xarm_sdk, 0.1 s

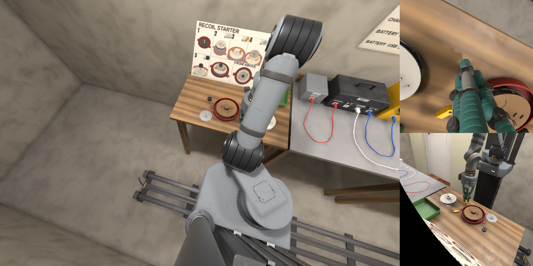R 464 77 839, 0 0 -100, -93 36 0, 15. Base. Camera -1 186 1561, 41 13 -90, 29 -96 0
arm.set_servo_cartesian([463.7, 77.3, 839.4, 179.8, -0.1, -111.3])
arm.set_gripper_position(100)
base.move(0.0, 0.0, 0.0)

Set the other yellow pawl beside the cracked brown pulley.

arm.set_servo_cartesian([463.7, 77.3, 821.4, 180.0, -0.1, -109.8])
arm.set_gripper_position(81)
base.move(0.0, 0.1, 0.0)
